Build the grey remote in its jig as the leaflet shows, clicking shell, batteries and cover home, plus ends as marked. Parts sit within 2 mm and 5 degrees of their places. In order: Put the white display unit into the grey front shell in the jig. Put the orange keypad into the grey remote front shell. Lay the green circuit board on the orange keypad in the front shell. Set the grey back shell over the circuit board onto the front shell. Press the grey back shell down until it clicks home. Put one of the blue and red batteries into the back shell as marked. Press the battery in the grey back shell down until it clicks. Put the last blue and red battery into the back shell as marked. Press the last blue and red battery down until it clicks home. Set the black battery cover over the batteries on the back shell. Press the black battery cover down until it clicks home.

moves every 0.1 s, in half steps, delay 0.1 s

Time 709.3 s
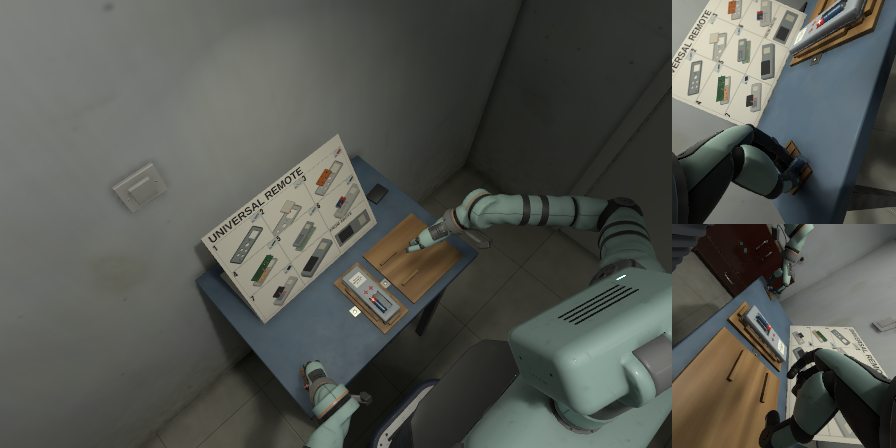C560 R549762381478595522409488460030t513510591i513569592m505537562e651717372 L482779301484598493539499408009t513470604i518449605m503449605e477730211

L501466498e486486502
L504448499502502499500
L508436506504506499500
L527446527516524497500
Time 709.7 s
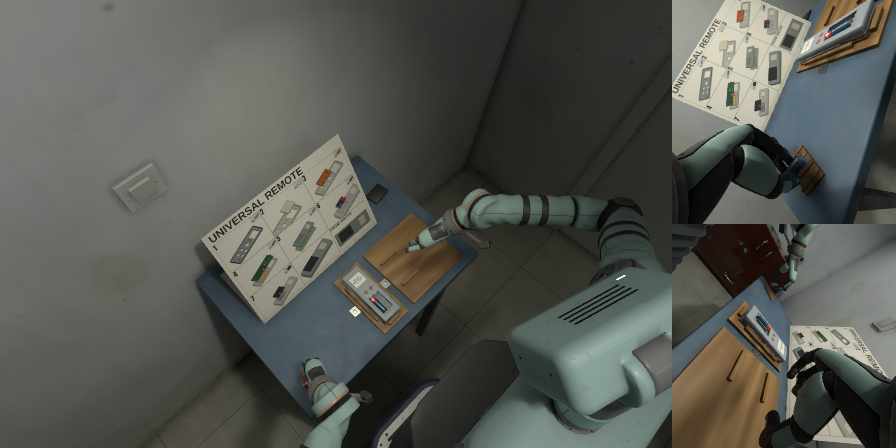C560 R549762381478595522409488460030t513510591i513569592m505537562e651717372 L482770301484599494538500407009t513470604i518449605m503449605e474728211

L549466550525542494500
L561478563530552497500
L565486568532556501500
L568492572525558507500
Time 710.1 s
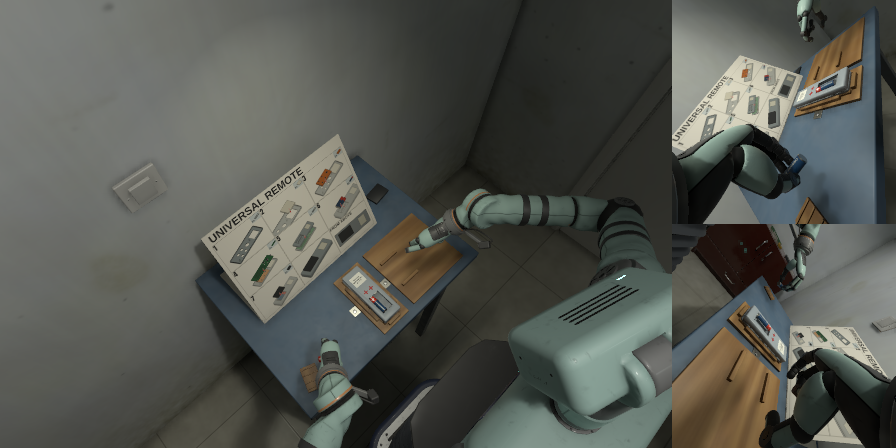C560 R549762381478595522409488460030t513510591i513569592m505537562e651717372 L493763313488598517507518402009t513470604i518449605m503449605e472726213

L571496575514558512500
L574498580499556519500
L574500580486554523500e473468646
L570504579472552523500e481448667
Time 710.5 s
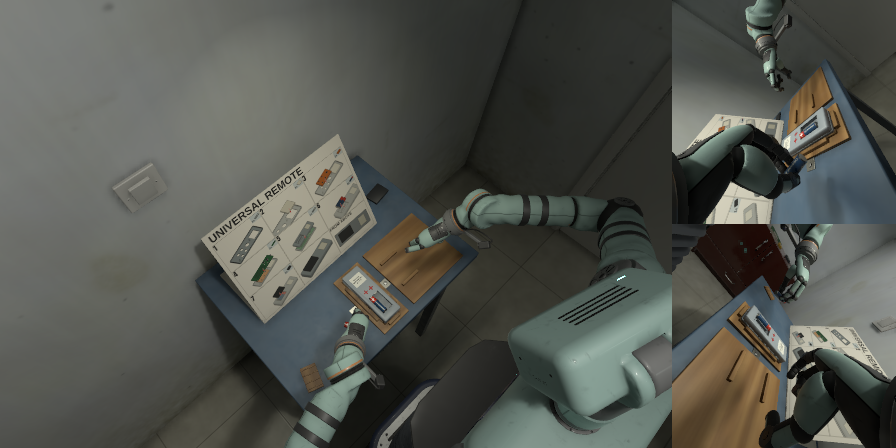C560 R549762381478595522409488460030t513510591i513569592m505537562e651717372 L508763331487595527464521409009t513470604i518449605m503449605e468726231

L566506574461548522500
L562506567458542521500
L555508559462538518500
L536514537474526510500
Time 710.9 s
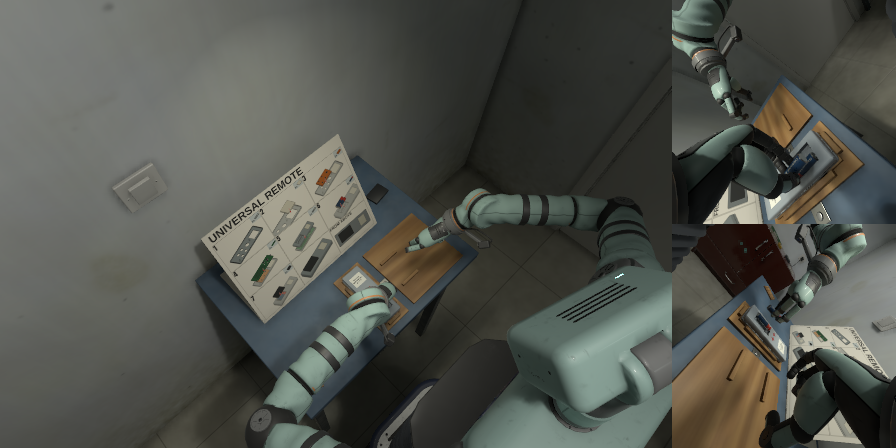C560 R549762381478595522409488460030t513510591i513569592m505537562e651717372 L522766346476597506434488426009t513470604i518449605m503449605e469713267

L517520516489512503500
L505512503
L499502496500500500500
hold
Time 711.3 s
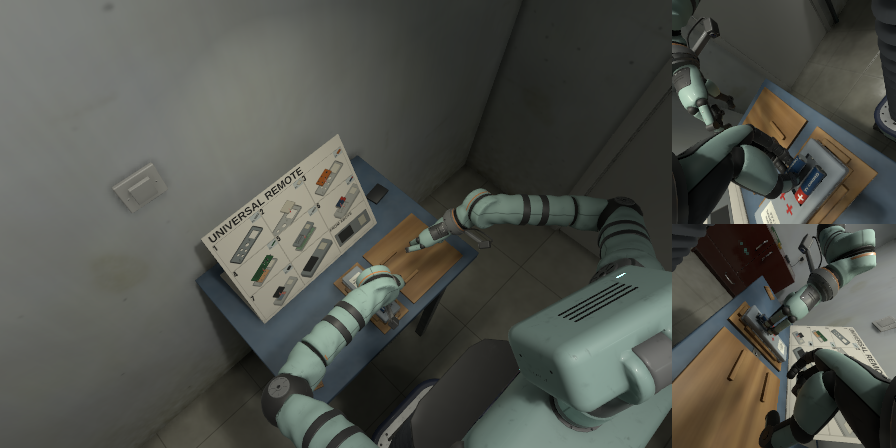C560 R549762381478595522409488460030t513510591i513569592m505537562e651717372 L525769350473596499428479434009t513470604i518449605m503449605e475710279

hold
L502506499499500498500
L499512498497500497500
L499506496
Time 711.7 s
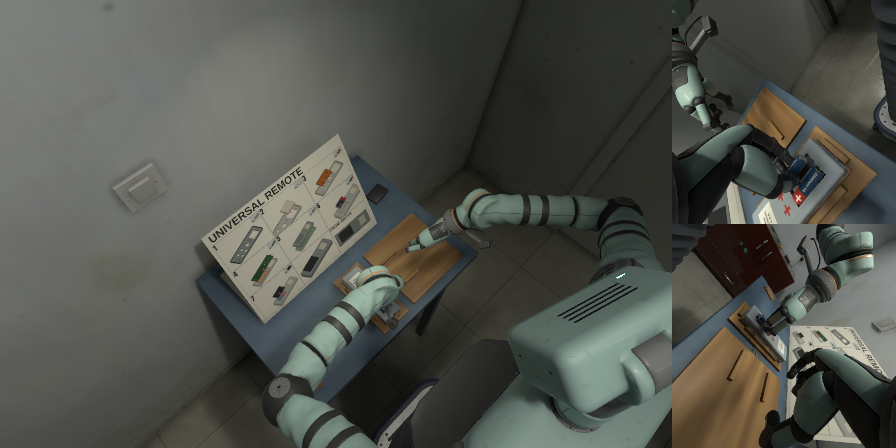C560 R549762381478595521409488460030t513510591i513569592m505537562e651717372 L525771350474596498428479434009t513470604i518449605m503449605e475711279

hold
hold
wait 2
L499498498t501496499i500504499m500502499
Lt499500500i500501500m500501500
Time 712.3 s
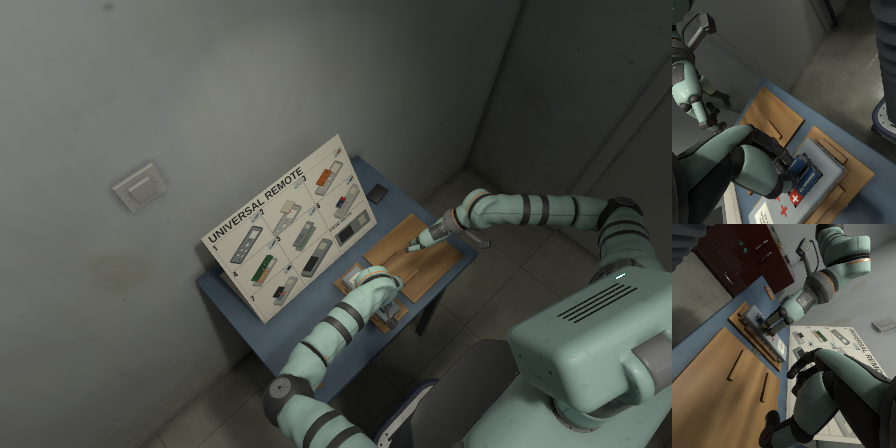C560 R549762381478595521409488460030t513510591i513569592m505537562e651717372 L525771350474597497428479434009t513470604i518449605m503449605e476711279

Lt500501500i500499500m500499500
Lt500501500i500498500m500498500
Lt500501500i500497500m500497500
Lt500502500i500497500
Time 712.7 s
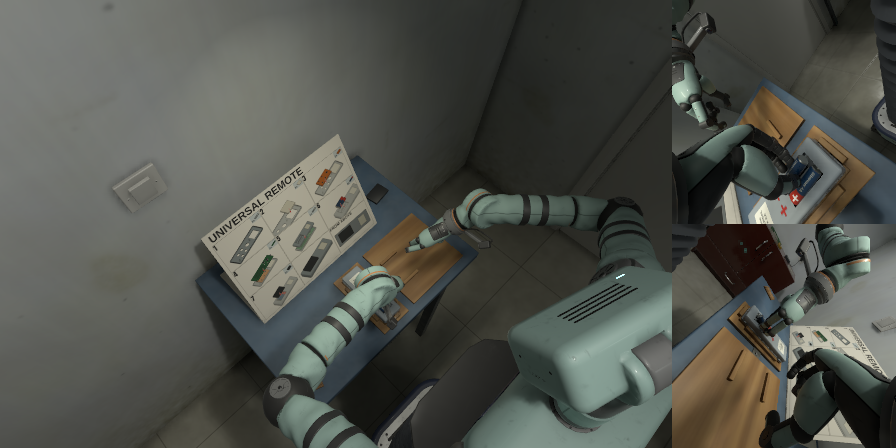C560 R549762381478595521409488460030t513510591i513569592m505537562e651717372 L525771350474597498428479434012t512472604i518448605m503447605e476711279

Li500497500
Li500497500
Li500497500
hold
L501494498
L501486498i500498501
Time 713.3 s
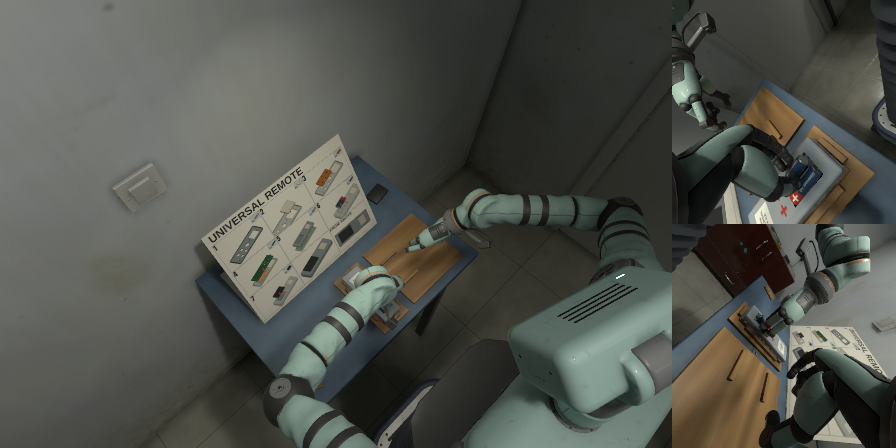C560 R549762381478595521409488460030t513510591i513569592m505537562e651717372 L525771350474597498428479434016t512474604i518445605m503445605e476711279

L499482498t500501500i500500501
L499480498t500502500i500501500
L499484496
hold
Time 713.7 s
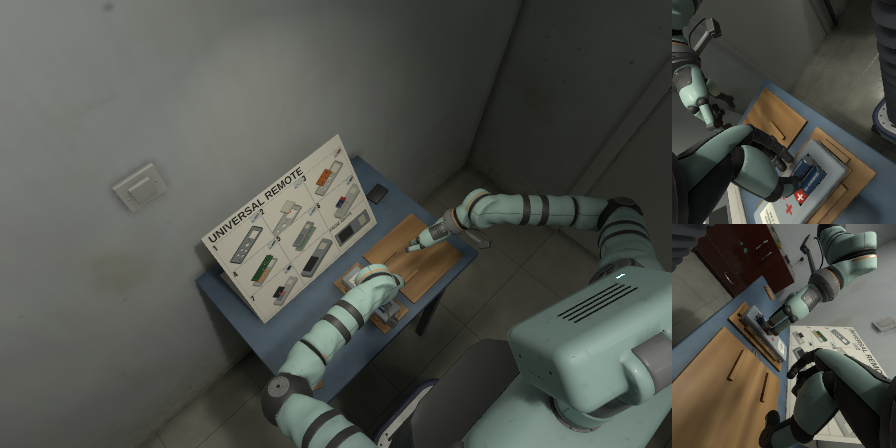C560 R549762381478595521409488460030t513510591i513569592m505537562e651717372 L525768350474597498428479434018t512475604i518444606m503445605e475709280

hold
hold
L499498498501500496500t501496500i500505500m500505500
L499498498502500491500
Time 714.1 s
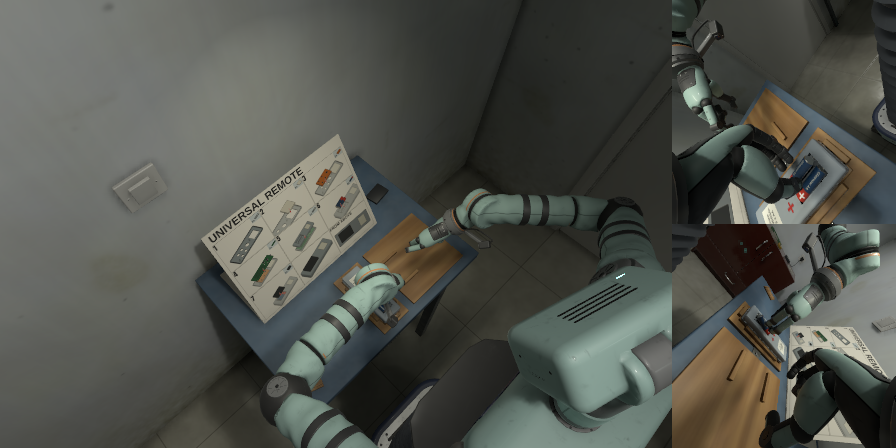C560 R549762381478595521409488460030t513510591i513569592m505537562e651717372 L525768350475597498427479434018t512476604i518445605m503445605e475709280

L497500497502498485500t500496500i500505500m500505500
L495502497502498479500t500496500i500505500m500505500
L495502497503498476500i500505500m500505500
L494502495503498476500t500496500i500505500m500505500
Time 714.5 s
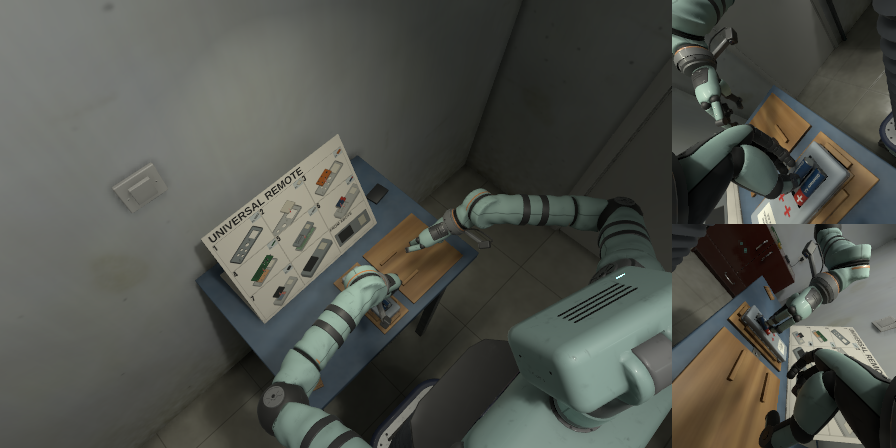C560 R549762381478595521409488460030t513510591i513569592m505537562e651717372 L525768350488599498426490433007t513471604i518451605m503452605e474712276

L496500495502498480500t500496500i500506500m500505500
L499500496501500489500t500496500i500505500m500504500
L499504498501500496500t500496500
L501506498t500496500
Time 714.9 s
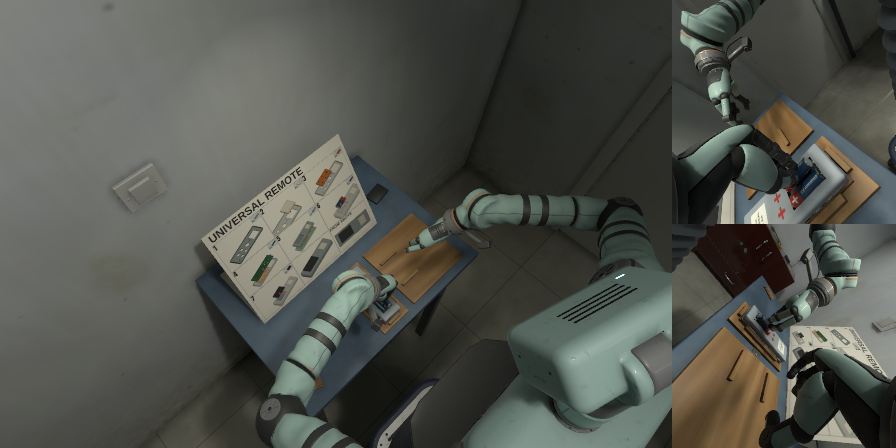C560 R549762381478595522409488460030t513510591i513569592m505537562e651717372 L525769350500600500426499433000t513467604i518456606m503458606e473715272

L501508498t501488495i499510496m500504498
L499512496t502480491i498514493m501506496
L499514496t505468480i497523487m501510494
L499516496t505470482m501510494
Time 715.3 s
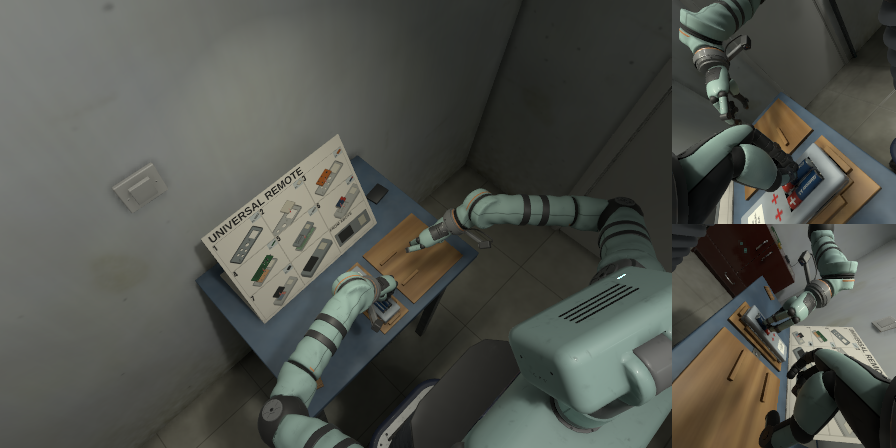C560 R549762381478595522409488460030t513510591i513569592m505537562e651717372 L525771350500600500426500432000t513463604i519458605m504460604e473716272

L499516496t504476487i496520490m500508496
L497518497t503482491i497516492m500505498
L497520497t503488495i498513494m500503499
L498522499t502491497i498509496m500501500
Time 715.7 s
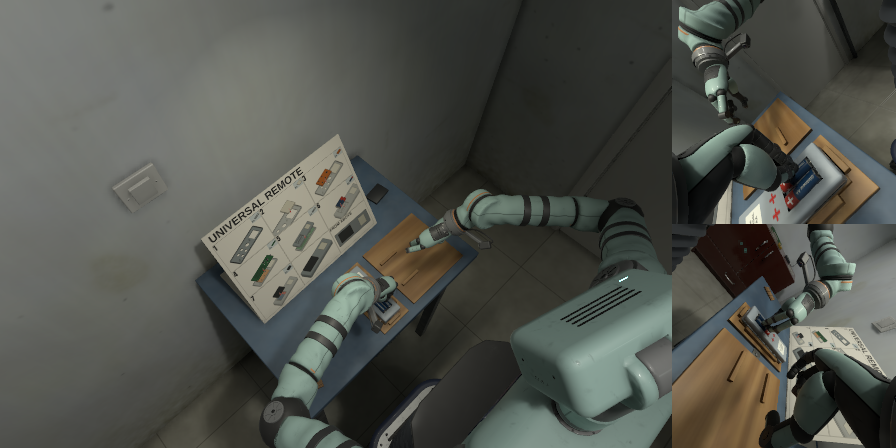C560 R549762380478595522409488460030t513510591i513569592m505537562e651717372 L525771350500600500426501432000t512460602i518459605m503462603e474717272

L498524499t502493498m501501500
Lt502496499i500506497m501499500
L498526499t502495498i500509497
Lt502494497i500510496m500500499
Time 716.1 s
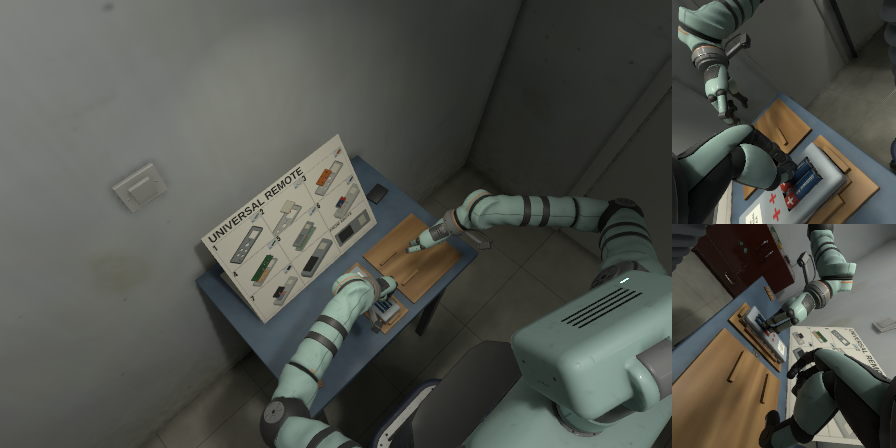C560 R549762380478595522409488460030t513510591i513569592m505537562e650717372 L525771350500600500426500432000t512460603i518456606m503461604e474717272

Lt502493497m500501499
Lt502492497i498511495m500502499
Lt501495499i498510496m500502500
Rt501498503i500502504m500499504 Lt501499500i499508497m500501501
Rt502493509i500509510m499504519 Lt501498500i500507498m500500501
Rt501487512i503515512m498524537 Lt501497499i499508497
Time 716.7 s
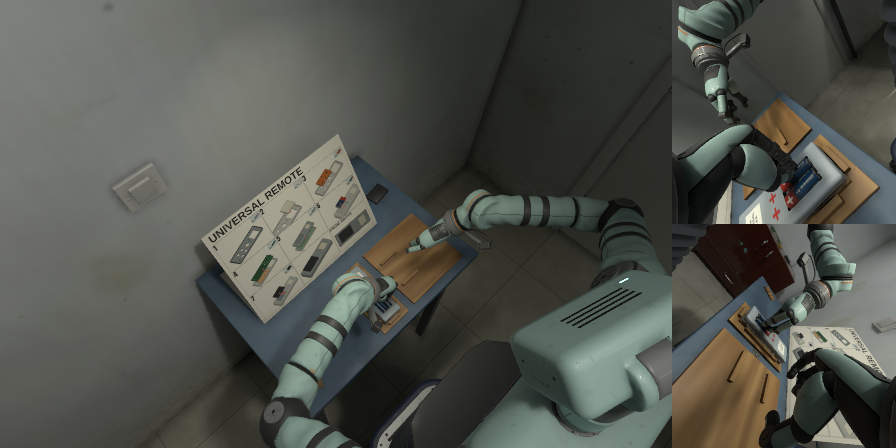C560 R549762380478595522409488460031t513510591i513570593m505537563e650717372 L525771350500600500426500432000t512461602i518457606m503462604e474717272

Rt500483509i504514508m498546537 Lt501495499
Rt501487504i504510502m499544523 Li499509497m501500500
Rt499493501m500532507 Lt501493498i499510496
Rt498497500i501502500m500515500 Lt501493497m500501499
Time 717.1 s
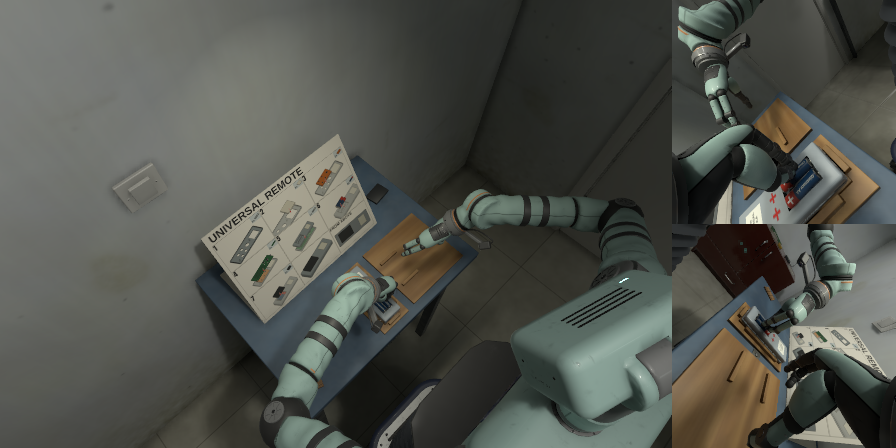C560 R549762380478595522409488460076t514492604i517587604m503575605e650717372 L525771350500600500426500432000t513460602i518457606m503462604e474717272

Lt501494497i498508497
Lt501493496i498508497
R499498502t500502501i500493502m500497500 L499522498t501492496i498508496
R496498514499504502500t500508501i500488501m500491500 L497512497t501498499i499503499m500496501
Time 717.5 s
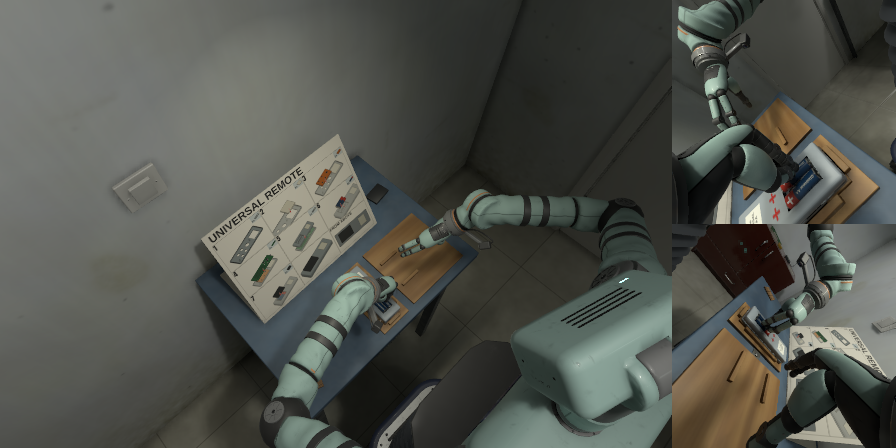C560 R549762380478595522409488460080t513490603i518590604m503589605e650717372 L525771350500600500426500432000t512461602i519459605m503462603e474717272

R494498527499510504500t500511501i500488501m500488500 L496494495t500511502i499491501m499485503
R488504550500520506500t500511501i500489500m500488500 L488466489507498502500t500520502i500482501m499479502
R480510571498530509500t500509500i500496499m500495500 L479442479516494504500t500520502i499486499m500483501
R470512580495540506500t500506499i500496500m500495500 L467454466522490504500i499485499m501490500
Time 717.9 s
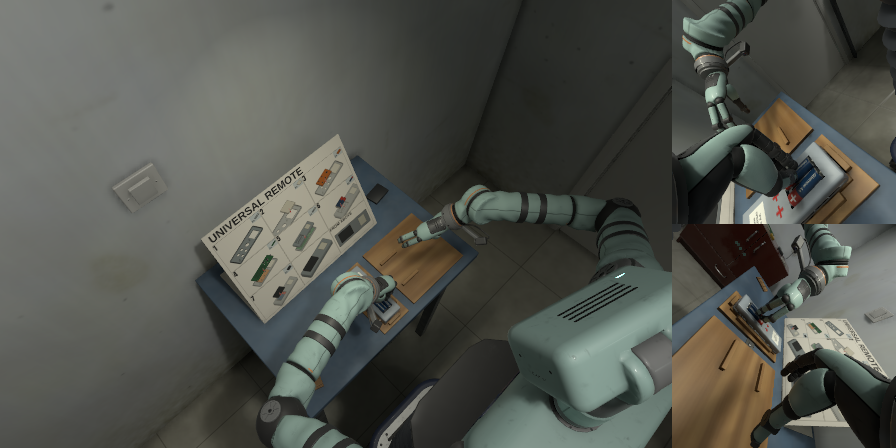C560 R547763388477595523407485468065t513499605i517576606m503577605e650718372 L524768349500600502427501432006t512469603i519452607m503450605e472715270

R463514586494548500500t500504498m500496500 L454476459528488504500i499493499
R458514590492552494500t500501500i500494500m500495500 L442488455530484503500
R454514589493556492500t501519499i500484499m500490499e411534504 L435496451528482504500
R452514590495560489500t500506500i500497500m500498500 L427498445522480504500
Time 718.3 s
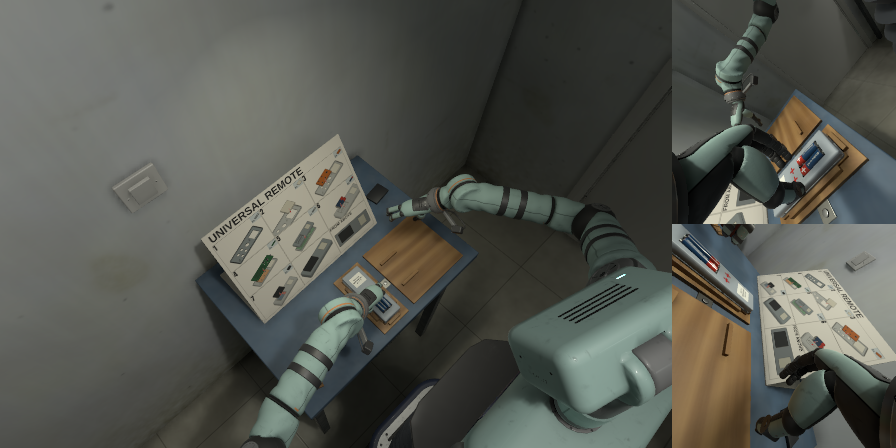C560 R540766407484596524401484502053t513506605i517571605m503572605e638724373 L514762342495598521434513426030t512482604i518439606m504440605e465716253

R451514588496560487500t500498499i500505500m500502500 L422498442513478502500
R453512581498556486500 L422500444504478501500
R459510571500550485500t500494500 L429502451498480501500
R470506553503540489500t500497500 L449500463498484499500
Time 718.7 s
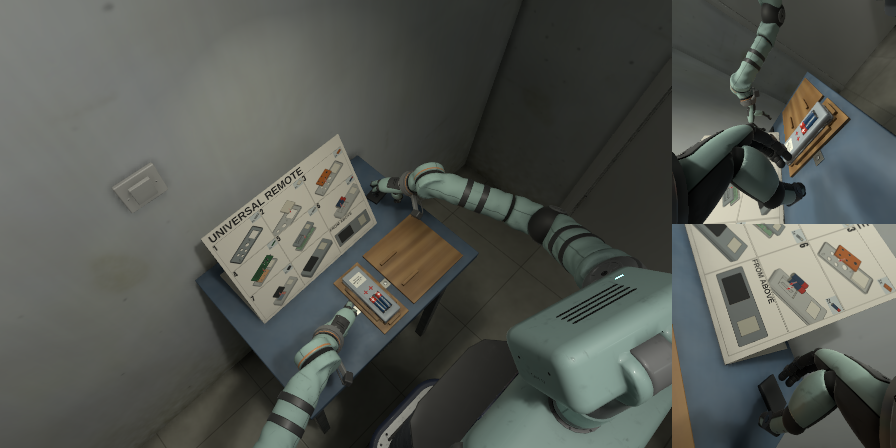C560 R530770427504598522410494544047t513510604i517570605m503570605e615727375 L497761330489595531446521419030t512482604i518439606m504440605e462715231

R479504535504528493500 L470500478498490499500
R491500517503514495500 L486498489
R499498504
hold
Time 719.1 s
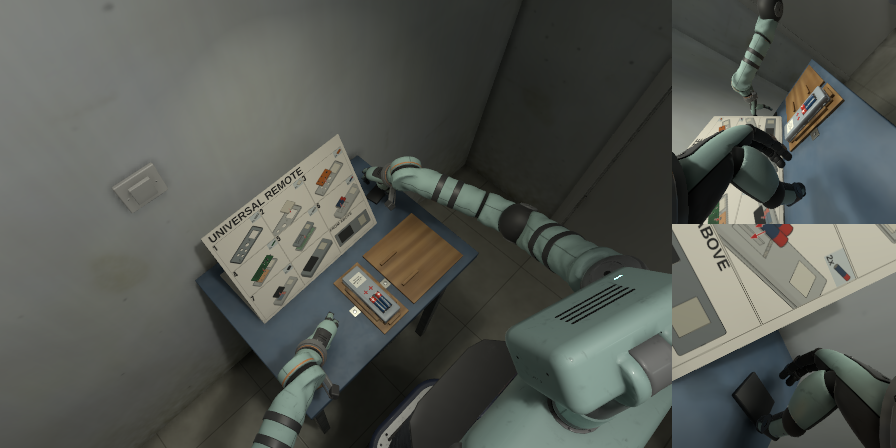C560 R525771436515597520422499562051t513507604i517571605m503571605e601724375 L488762325488595528453520414030t512483604i518439606m504440605e461712224

hold
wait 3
R502498499
hold
hold
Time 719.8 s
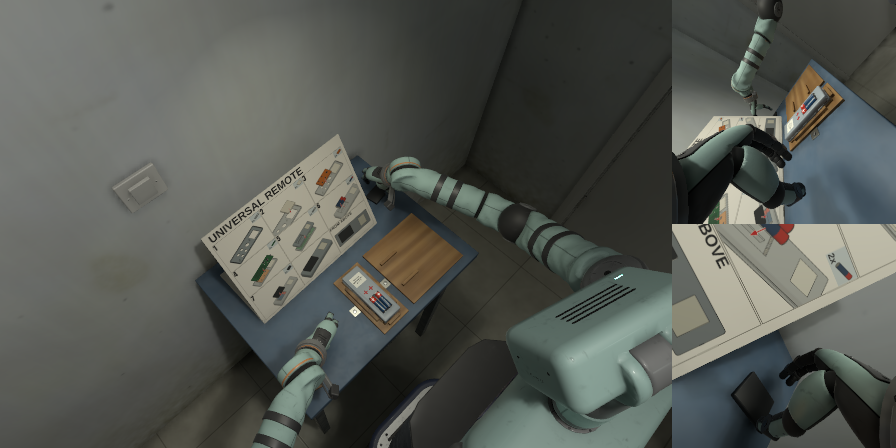C560 R525772436515597521422499562051t513507604i517571605m503571605e600724375 L488762325488595528453519414030t512483604i518439606m504440605e461712224

R503514497
R503532497
R501536498502498499500
R501532498
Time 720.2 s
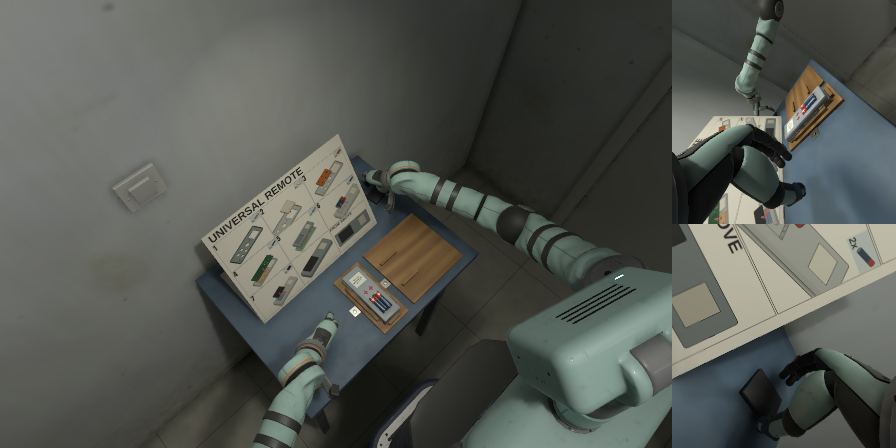C560 R525777436515597521422499562051t513507604i517571605m503571605e600725374 L488762325488595528453519414030t512483604i518439606m504440605e461712224

R501518498
hold
hold
Ri501501500
Rt500504500i501497500m500497500
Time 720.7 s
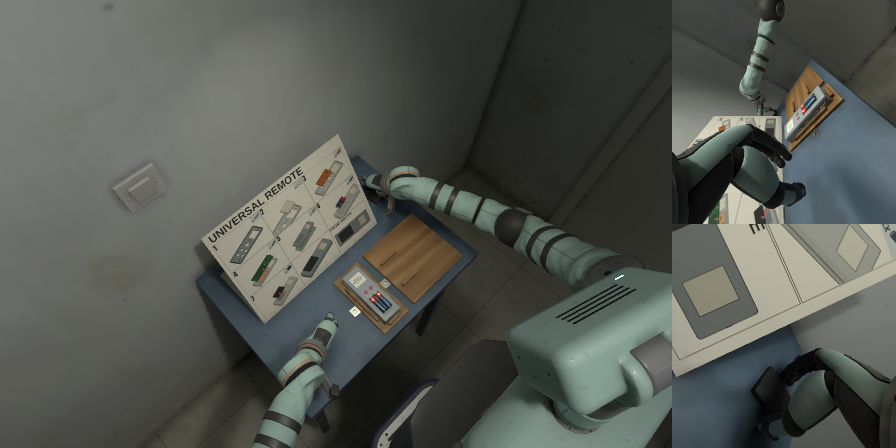C560 R525780436515596522421499562051t513507604i517571605m503571605e599726373 L488762325488595528453519414030t512483604i518439606m504440605e461712224

Rt500509500i501492500m500492500
Rt500502500i500497500m500497500
Rt500505500i500496500
Rt501509499i500493499m500498499
Rt501512498i500492499
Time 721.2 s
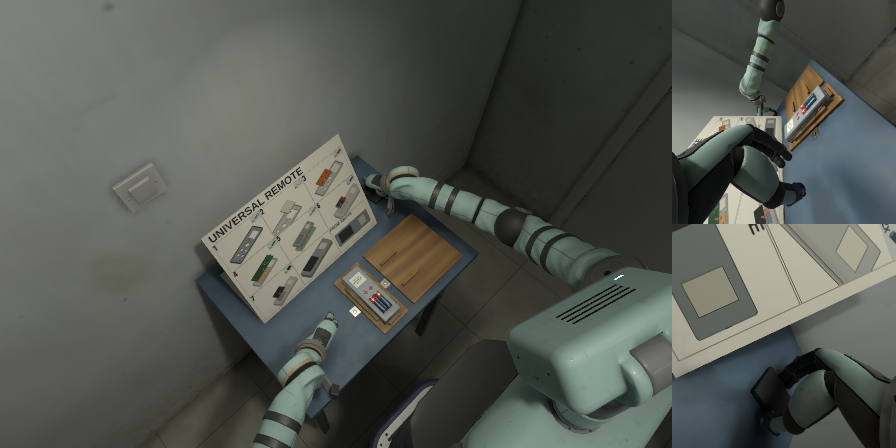C560 R525780435515596522421498562042t513512604i518568605m503567605e599726373 L488762325488595528453519414030t512483604i518439606m504440605e461712224

Rt500509499m500497500
Rt500509499i500492499m500496500
hold
Rt501510498i500491499
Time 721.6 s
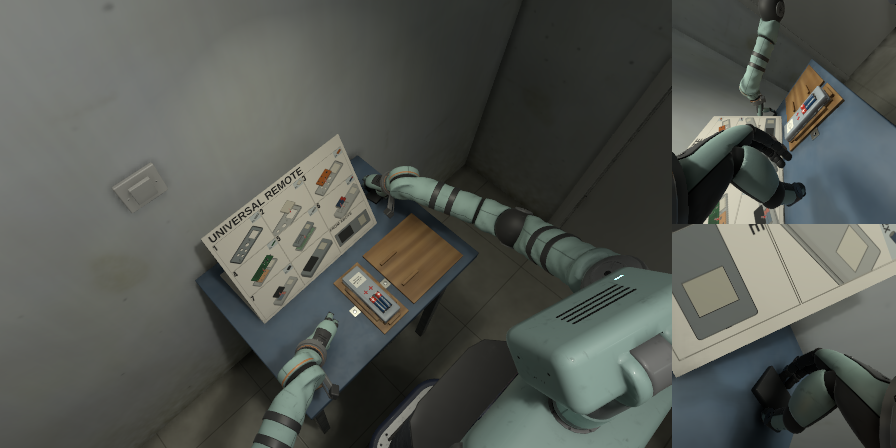C560 R525780435515596522421498562038t513516604i518566605m503566605e599726373 L488762325488595528453519414030t512483604i518439606m504440605e461712224

Ri500492499
hold
hold
R502484499
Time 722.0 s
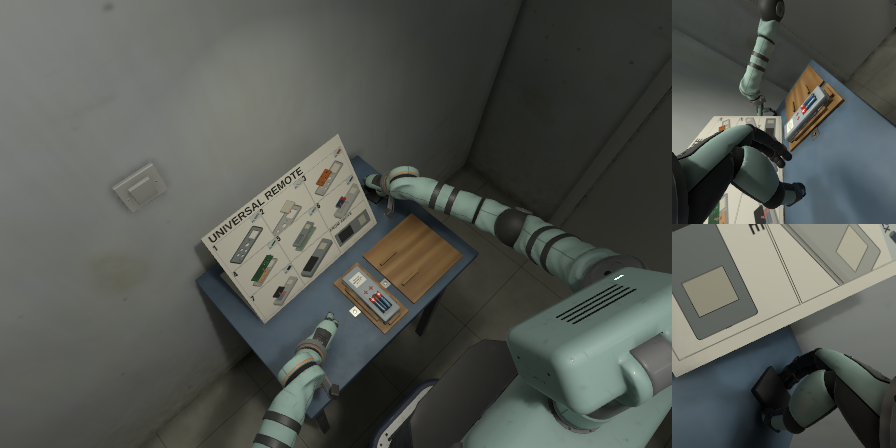C560 R525780436515596522421498562037t513515604i518565605m503565605e599726373 L488762325488595528453519414030t512483604i518439606m504440605e461712224

R502466499
R502446499499500502500t500506500i499494500m501498500
R507434494499498504500
R532440474503494518500
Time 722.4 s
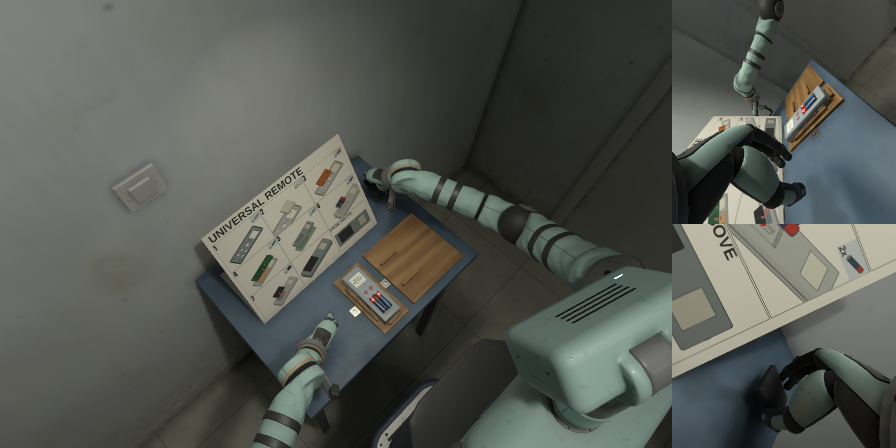C560 R525772436514597521421498561036t513515604i518566605m503564605e600725374 L488762325488595528453519414030t512483604i518439606m504440605e461712224

R556454452508488533500t501508499i500493499
R562472427508478535500t501510498i500492499
R552486409509468529500t501511498
R529494397507460517500
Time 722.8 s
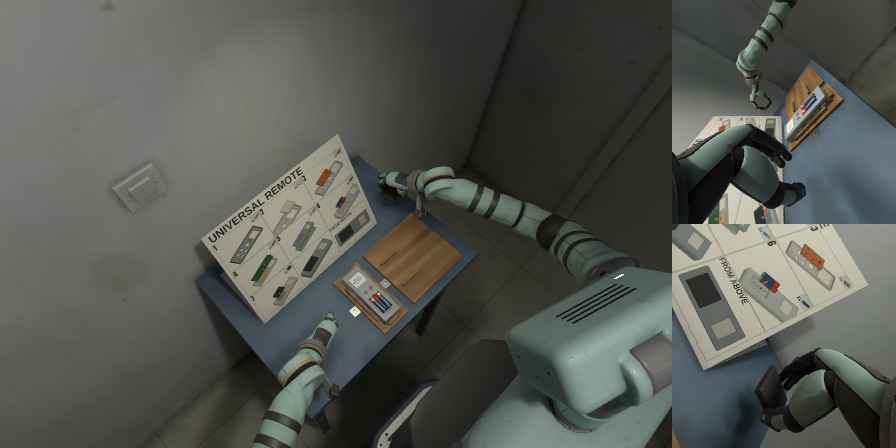C560 R535764423490596527417477550036t512516604i518565606m504563605e623731371 L488762325488595528453519414030t512483604i518439606m504440605e461712224

R507498391506452505500
R492502392505448496500t502510498
R484502392506448492500
R480502393505448488500
